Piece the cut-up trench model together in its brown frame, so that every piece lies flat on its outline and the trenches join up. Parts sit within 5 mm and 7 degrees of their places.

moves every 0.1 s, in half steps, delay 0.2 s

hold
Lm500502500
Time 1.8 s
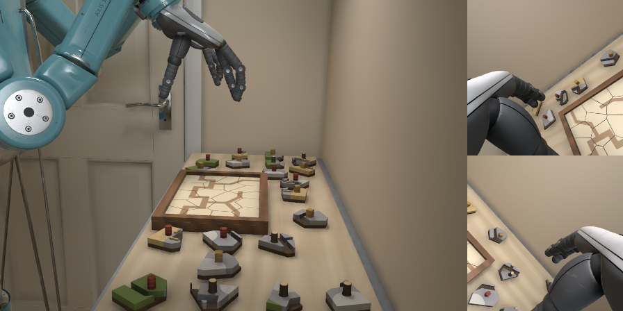C514 R487526448500600500600500509096t515488623i521606624m504606625e432531406 L476529530500600500400500491096t515512623i521394624m504394625e403516570

Li498500500m500519499
Li496500500m500544485
Li495500500m501556462
Li496500500m502543456
Lm502520467
hold
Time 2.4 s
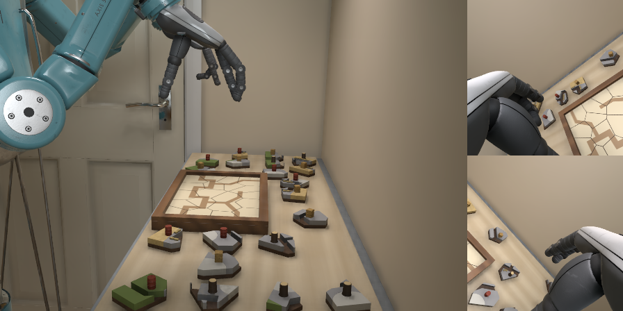C514 R487526448500600500600500509096t515488623i521606624m504606625e432531406 L476529530500600500400500491074t515512623i516395624m505451593e403516570

Lm500502493
Lm500500495
Rm500498500
Ri498500500m500481499
Ri496500500m500456485
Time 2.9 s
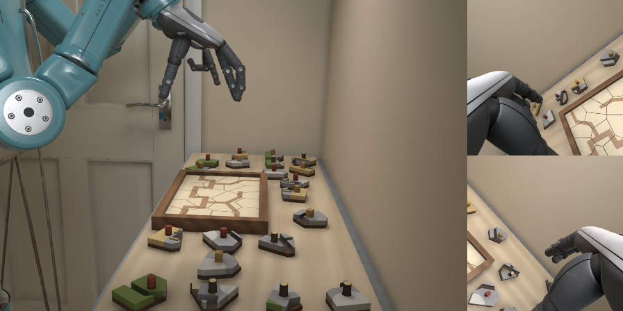C514 R487526448500600500600500509096t515488623i521606624m504606625e432531406 L476529530500600500400500491072t515512623i516395624m506456575e403516570

Ri495500500m501444462
Ri496500500m502457456
Rm502480467
hold
Rm501498493
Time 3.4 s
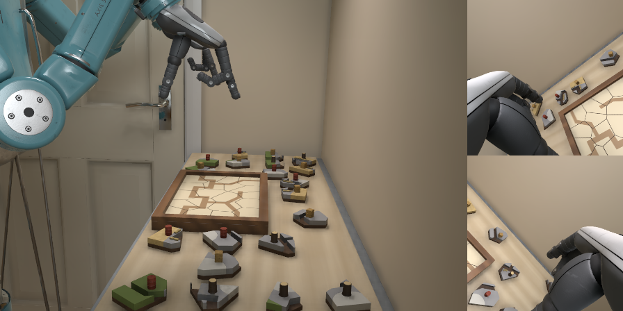C514 R487526448500600500600500509072t515488623i516605624m506545583e432531406 L476529530500600500400500491072t515512623i516395624m506456574e403516570

Rm500500495
Rm500500496 B502505499
B506517498
B510532496
B514543494
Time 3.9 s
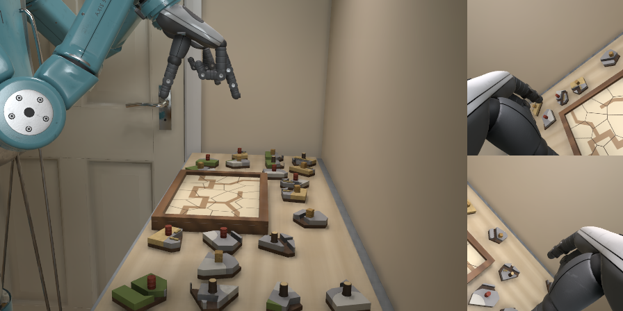C514 R487526449500600500600500508072t515488623i516605624m506544574e433531409 L477529532500600500400500492072t515512623i516395624m506456574e404516573

B516548493
B515545493
B512536495
B507521497
hold
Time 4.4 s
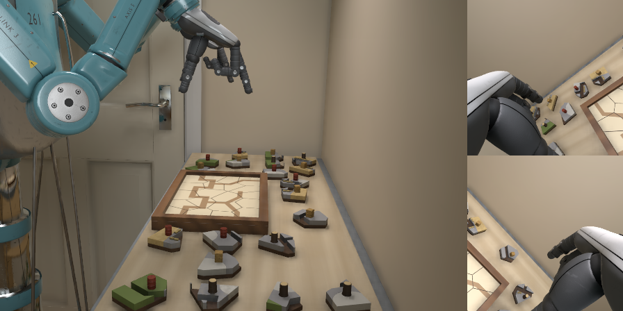C514 R494527473500600500600500506072t515488623i516605624m506544574e438531432 L485529555500600500400500494072t515512623i516395624m506456574e413516596

hold
B500500500
R500506500e496508504 L500508500e500508500
R503522508e495524511 L503524508e502522500
R500538502e494540515 L500536502e502538500
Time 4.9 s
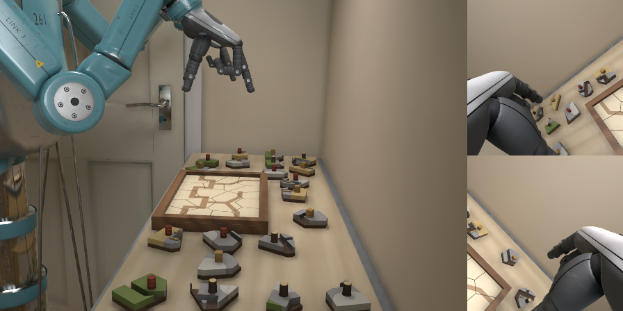C514 R494527473500600500600500506072t515488623i516605624m506544574e438531434 L485530556500600500400500494072t515512623i516395624m506456574e414516598

R500548496e488550517 L500546496e500546500
R500552498e484554520 L500554498e498548500
R500552502e486552520 L500552502e500548500
R500548502e490550519 L500546502e502546500
R500544500e494546519 L500542500e504546500
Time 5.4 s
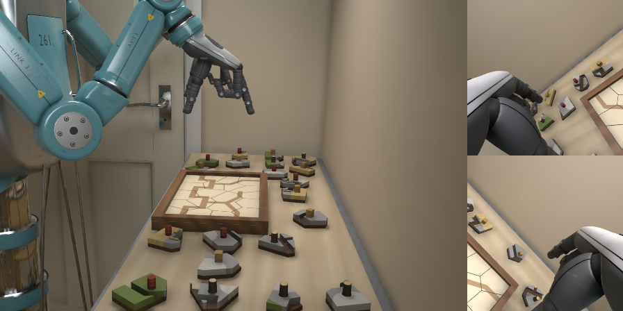C514 R494540474500600500600500506072t515488623i516605624m506544574e434544439 L485542557500600500400500494072t515512623i516395624m506456574e413528598

R500540500e496546519 L500542500e504544502
R500540500e496546519 L500542500e504544502
R500538500e498544518 L500538500e506542501
R500530500e504540520 L500528500e512540501
Re504522516 L500512500e508524501
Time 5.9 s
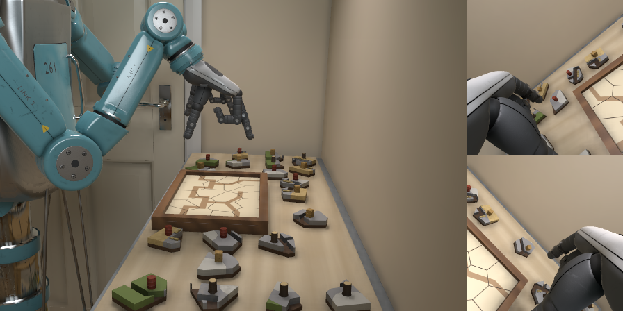C514 R494551474500600500600500506072t515488623i516605624m506544574e433557444 L485554557500600500400500494072t515512623i516395624m506456574e414540599

hold
hold
hold
hold
R500502500 L504504502t500498501i500506502
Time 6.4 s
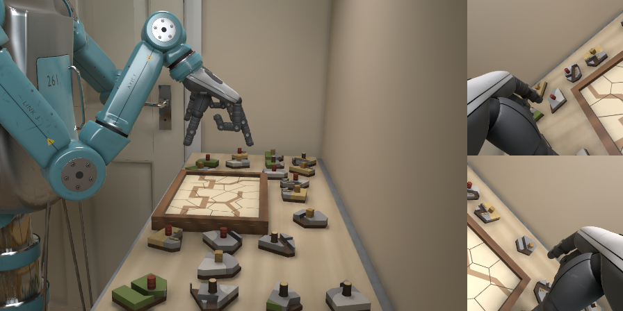C514 R494552474500600500600500506072t515488623i516605624m506544574e433560446 L485555557500600500400500494072t515512623i516395624m506456574e415543599

L510506503500496500500t500493502i500512502
L523510505500490500500t500488501i500516501
L537516508500486500500t500488501
L548520511500484500500t500490500i499509499
L552522514500482500500i499511500
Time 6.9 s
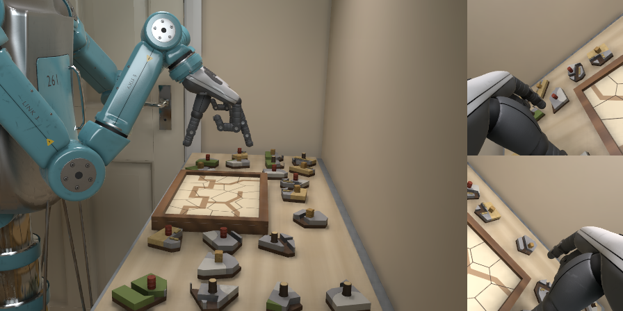C514 R494552474500600500600500506072t515488623i516605624m506544574e433560446 L490557558500600500401500488054t515503625i516411626m506456574e418544597

L554522514500480500500t500496498i500513500
L556522514500480500500t500492499i500512500
L556522514500480498500t500489500i500512500
L554524514500482498500t500488500i500511500
L554524514500482500500t500489500i500505500
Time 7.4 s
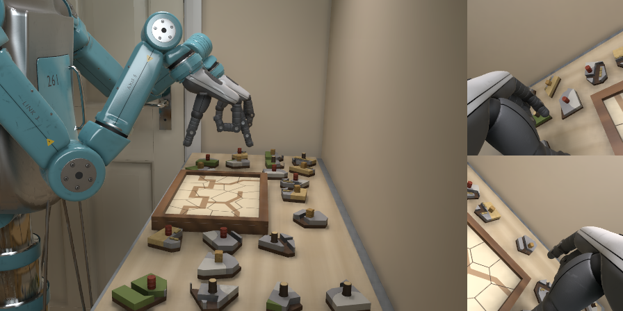C514 R494552474500600500600500506072t515488623i516605624m506544574e433560446 L505563561499600499404499471034t515491624i515427625m506456574e426546590

L554522514500480500500t500490500i500505500
L554522514502480500500t500490500
L554522514502480498500t500501500
L554522514500480498500t500499499i500504499m500500498
L554522514500480498500t500497500i500501500m500501500
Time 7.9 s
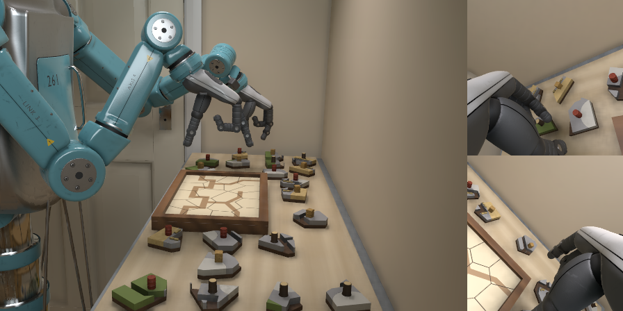C514 R494552474500600500600500506072t515488623i516605624m506544574e433560446 L519569565499600499411499454016t515477625i515434626m506456574e435546582

L556522514500482498500i500499500m500500501
L554522512500482500500i500498500m500500501
L554522512500480500500t500499500i500501500
L554522514502480498500t500498499i500503499m500500498
L556524514502480498500t500498500i500501500m500500499
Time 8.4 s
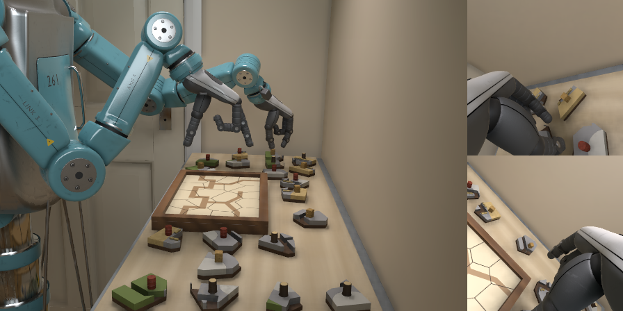C514 R494552474500600500600500506072t515488623i516605624m506544574e433560446 L534575568499600499421498439014t515474624i515435625m506456574e445542573

L554524514500480500500i500499500m500500501
L550520512500482500500m500500501
L544516511500486498500
L529510507500490498500
L517506504500494498500
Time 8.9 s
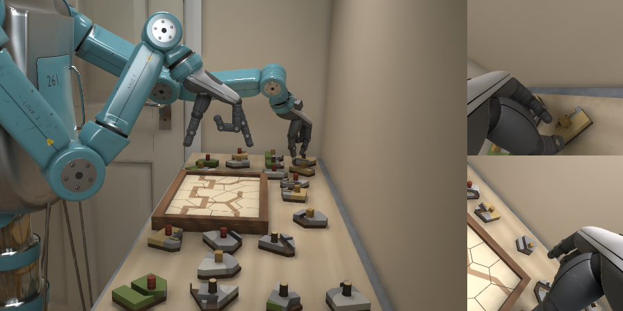C514 R494552474500600500600500506072t515488623i516605624m506544574e433560446 L547581572499600499432498427011t516472624i515435625m506456574e457530561

hold
hold
hold
hold
hold
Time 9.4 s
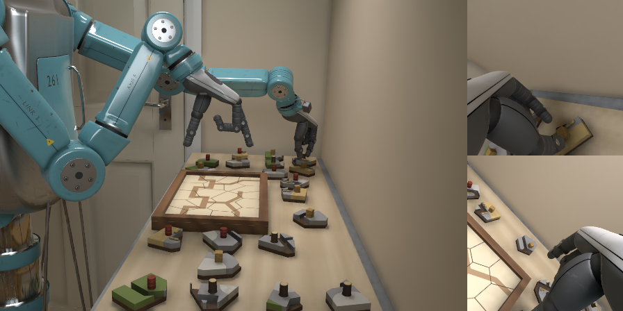C514 R494552474500600500600500506072t515488623i516605624m506544574e433560446 L549581572500600499434499425011t516472624i515435625m506456574e460527558

L500506500
L500514500502500500500t500497500i500502500
L500524500t500495500i500504500
L500532498502500500500
L502526498t499495500i500504500
L502514500t499495500i500504500
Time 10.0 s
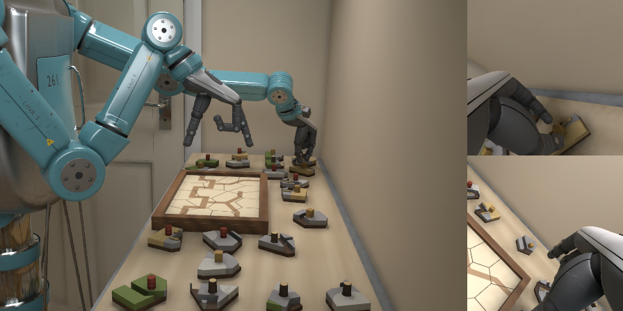C514 R494552474500600500600500506072t515488623i516605624m506544574e433560446 L549586572500600500434500425006t516468624i516438625m506456574e460527556

Li500504500
Li500505500
Lt500497499i500503499
L500498500m500500498
L500486500t501496499m500500497
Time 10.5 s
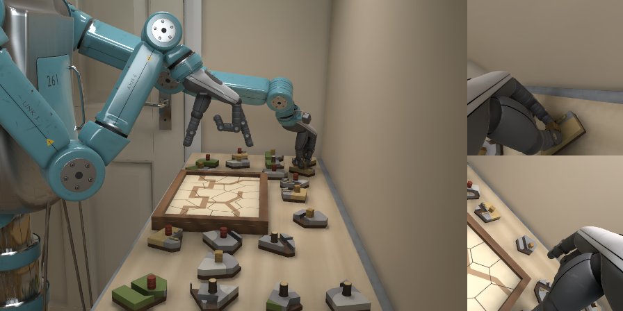C514 R494552474500600500600500506072t515488623i516605624m506544574e433560446 L550588572500600500434500425002t515465625i516441626m506456574e461525555

L500468500m500500497
L500450500m500500497
L500442500
L500452500
L498470500
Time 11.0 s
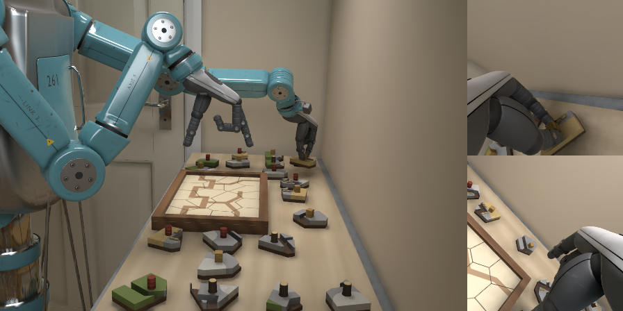C514 R494552474500600500600500506072t515488623i516605624m506544574e433560446 L550578572500600500434500425001t515465625i516441625m506456570e460527559

L498486500
L500496500
hold
hold
R504502496500502500500t500503501i500493502 L495492493500502500500
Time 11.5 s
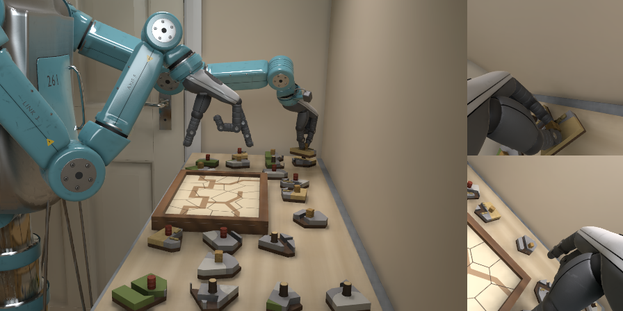C514 R494552474500600500600500506072t515488623i516605624m506544574e433560446 L549574572500600500434500425001t515465625i516441625m506456570e460526560

R507504489500506500500t500508501i500487501e508500485 L488484483500504500500
R517508474500512500500t500511501i500484501e520500463 L470480465500510500500e475536525
R527512459500520500500t500511501i500488500e528498446 L453480445500516500500
R536516448500526500500t500512500i500489500e529496438 L437490429500520500500
R540516443500528500500t500512500i500487500e522494449 L432496419500522500500
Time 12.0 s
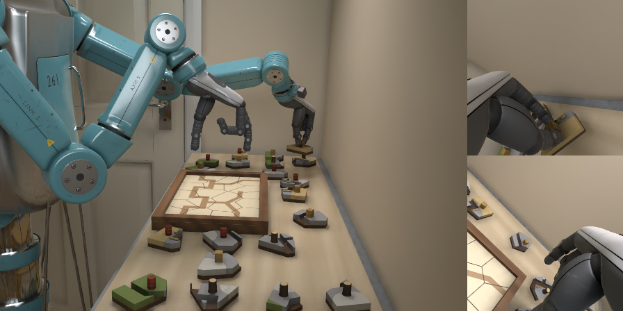C514 R497554469500600500600500497053t515498624i516589625m506544574e437560439 L544571565500600500429501430001t515465625i516441625m506456570e455534564

R542518441500528500500t500511500i500488500e512496466 L430500417500522502500
R540518441500528500500t500511500i500488500 L430500415498522502500
R540518441500530498500t500510500i500488500 L428502416498522502500
R542518441500530498500t500510500i500493500 L428502416498524500500
R542518441500528500500t500509500i500495500 L430502415500524500500
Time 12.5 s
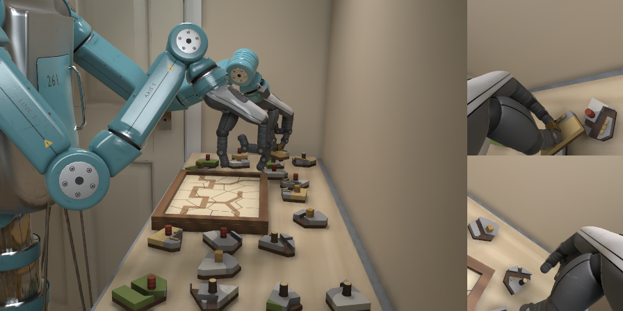C514 R508559453500600500596500471028t515515625i516572626m506544574e440559430 L525570544501600500416501445001t515465625i516441625m506456570e444546566

R542518441498528500500t500510500i499497500 L430500415500522502500
R542518441498530498500t500501499i500496499 L430500415498522502500e482520484
R540518441500530498500t500501499i500495499m500500498 L430502415498522502500e484518484
R540518443500528500500t500503500i500499500m500500501 L430500417500524502500
R540518441500528500500t500504500i500499500m500500499 L430500415500524502500
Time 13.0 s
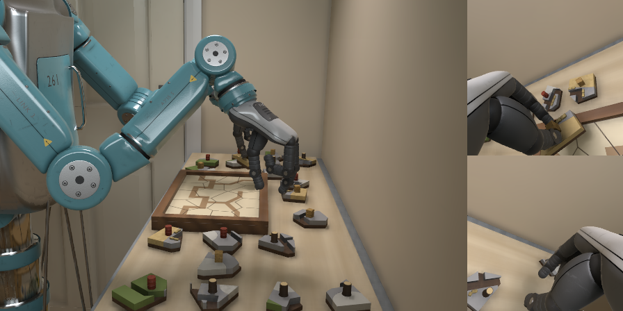C514 R519564437500600500584500446016t515523624i516565625m506544574e443557427 L506570522501600499407501464001t515465625i516441625m506456570e438553562

R542518441500528498500i500499500m500500499 L432500417498522500500
R542518441500530498500i500501500m500500501 L430502417498522500500
R540518441498530498500t500501500i500499500m500500501 L430500417500522502500
R540518441498528500500t500502500i500498500m500500499 L430500417500522502500
R542518441500528500500t500501500i499500500m499500500 L432500419500522500500
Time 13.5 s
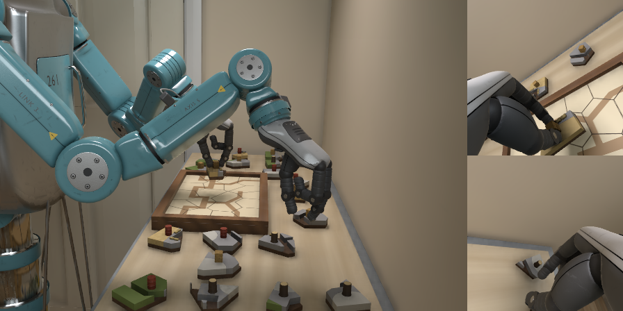C514 R530569421500600500567500426012t515527624i516564625m506543574e449552424 L487570499500600499401500484001t515465625i516441625m506456570e434558553

R540520443500528498500i500502500m500500501 L437504423500522500500e494506462
R536534448500526498500 L449520439498518502500
R533548454500522498500 L465534460498512502500t500497499m500500499
R523544469500516500500 L481534478
R510530485500508500500i499500500 L495524493500502500500
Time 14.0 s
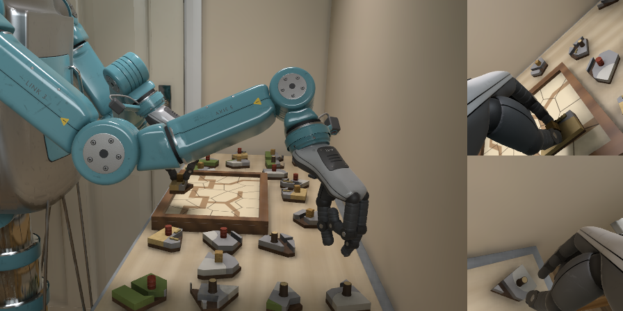C514 R540577407500600500547500412011t516528624i516565625m506543575e457544422 L472574482500600499400500502001t515465625i516441625m506456570e431561545

R504514496 L500512500
R500506498498500498500 L500504502
hold
hold
hold
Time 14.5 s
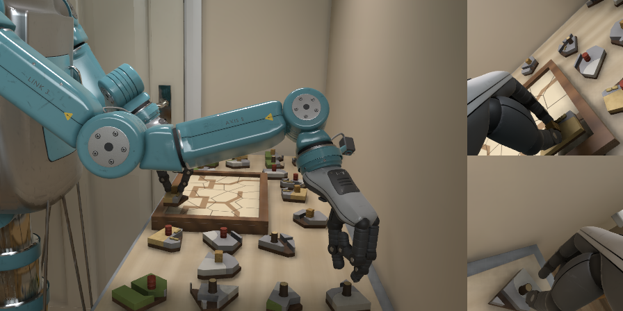C514 R541581405500600499544500410011t516528624i515565625m506543575e458543422 L471577481500600499400500502001t515465624i516441625m506456569e429561545

L502500500
L502506498500498500500
L502512498
L500520500
L500524500
L498518498
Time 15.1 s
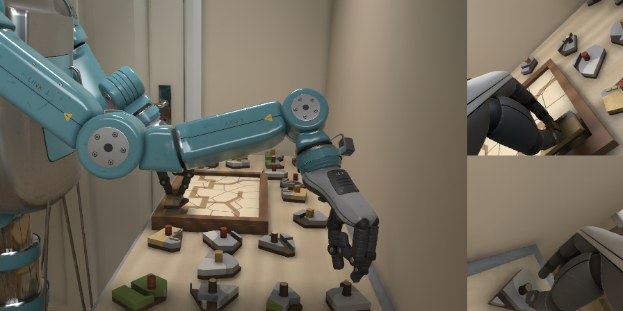C514 R541581405500600499544499410011t516528624i515565625m506543575e458543422 L472580481500600499400500502001t515465624i516441625m506456569e428562546

L496510496
L496504496
L496502496
hold
hold
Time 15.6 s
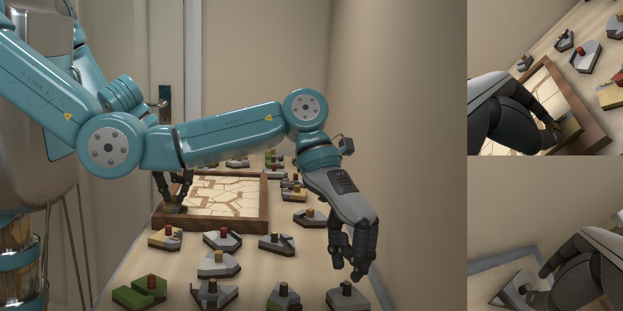C514 R541581405500600499544499410011t516528624i515565625m506543575e458543422 L471583480500600499400500502001t515465624i516441625m506456569e427563546

hold
Lt500499500i501502500
L500502500t500499500i500501500
Lt500501500i500499500
L500500500t500502500i499498500
L500488498t500503500i499497500
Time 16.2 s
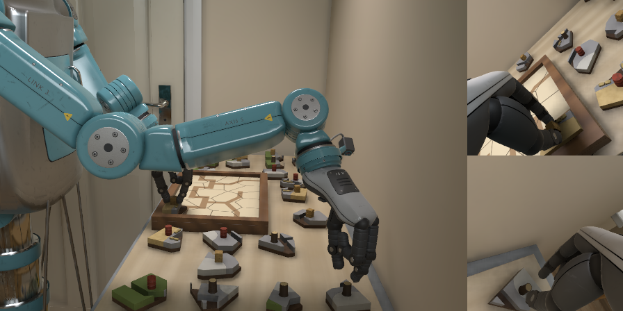C514 R541581405500600499544499410011t516528624i515565625m506543575e458543422 L471583480500600499400500501002t515465625i516440626m506456569e427563546

L500474500t500503500i499497500
L500460502t500505500i500495500m500500502
L504454504500502500500i500497500
L514468520500508500500m500500502e522488516
L527488539500514500500m500500502e517490546
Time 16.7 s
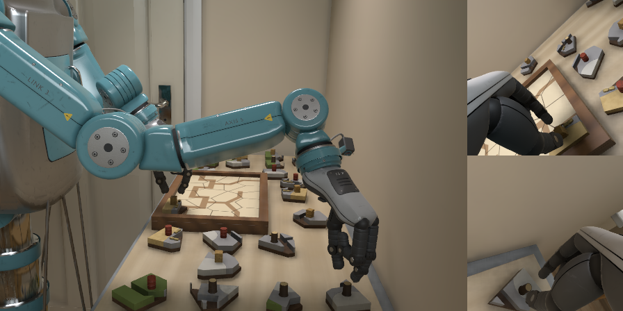C514 R541581405500600499544499410011t516528624i515565625m506543575e458543422 L471575480500600499400500502010t515470625i515435626m507456571e429561544

L544500565500520500500m500500502e511488577
L556500582500526500500
L563500589500530500500m500500502
L563500591500530500500
L563500593500530500500
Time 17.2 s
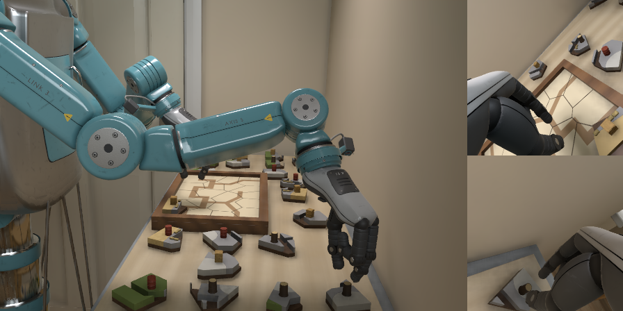C514 R541581405500600499544499410011t516528624i515565625m506543575e458543422 L483574497500600499402500522011t515471625i515435626m507456573e432557564

L563500591500532500500
L563500591500532500500
L563500591500530500500
L563500591500530498500
L563500591500530498500
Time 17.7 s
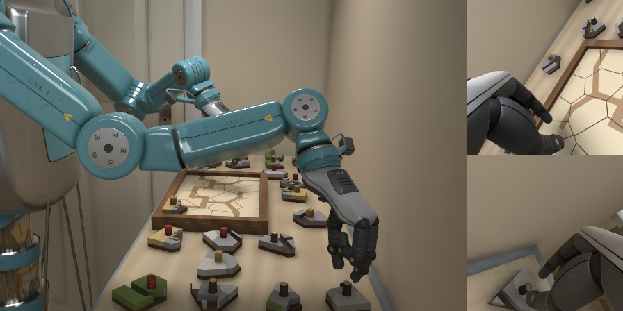C514 R541581405500600499544499410011t516528624i515565625m506543575e458543422 L500574522499600500413500549011t515471625i515435626m507456574e432546585

L563500591500530500500
L563500591500532500500
L561500592500532500500
L561504592502530500500
L558516586502528498500
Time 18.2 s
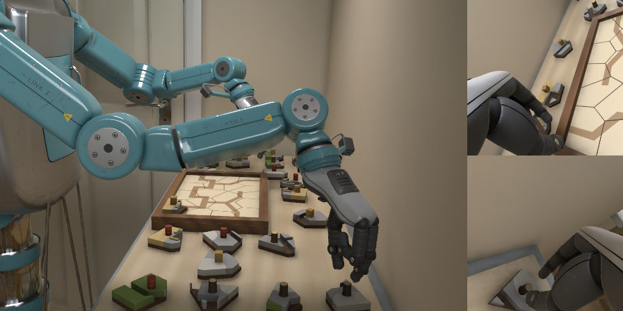C514 R541581405500600499544499410011t516528624i515565625m506543575e458543422 L517574547499600499430500571011t515471625i515435626m507456574e436536591

L551530573500526498500
L534536550502518500500
L517530528502510500500
L505518511
hold
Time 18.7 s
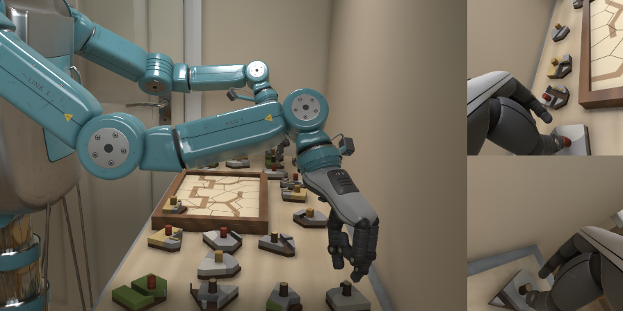C514 R541581405500600499544499410011t516528624i515565625m506543575e458543422 L528580563500600499445501583011t515471625i515435626m507456574e447530584

hold
hold
L500504502
L500510502t500496500i500504500
L502522502t500494500i500507500
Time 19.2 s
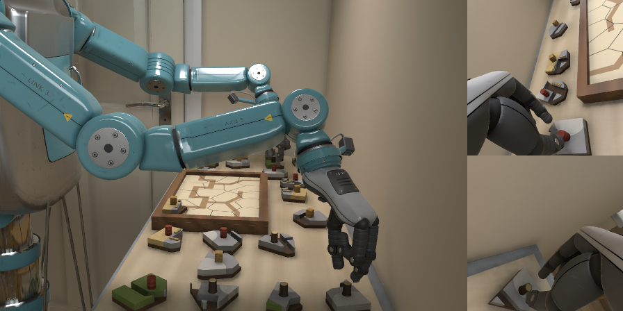C514 R541581405500600499544499410011t516528624i515565625m506543575e458543422 L528581563500600500445500583011t515471625i515435626m507456574e447530584

L502530500
L500530500502500500500t500494500i501507500
L500522502t500495500i501507500
L500514502t500498499i500503499
Lt501497499i501505498m500500498
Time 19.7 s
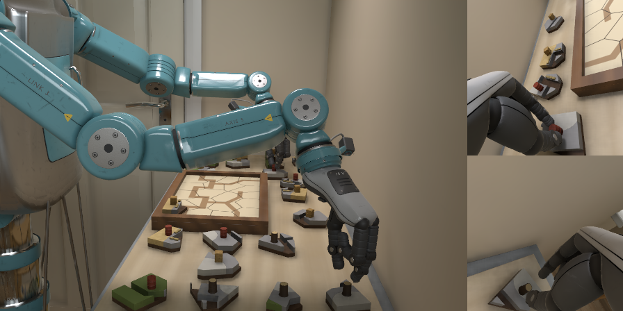C514 R541581405500600499544499410011t516528624i515565625m506543575e458543422 L529587563500600500445500583002t515465625i516441627m507456574e448531581

Lm500500497
hold
L498502500m500500497
L498496500
L498482500
L500464500
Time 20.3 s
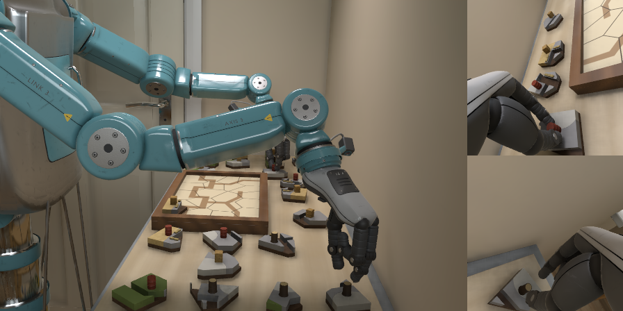C514 R541581405500600499544499410011t516528624i515565625m506543575e458543422 L529588563500600500445500583002t515466625i516442626m507456571e448532581

L500448500
L500442500
L500454500
L502472500
hold
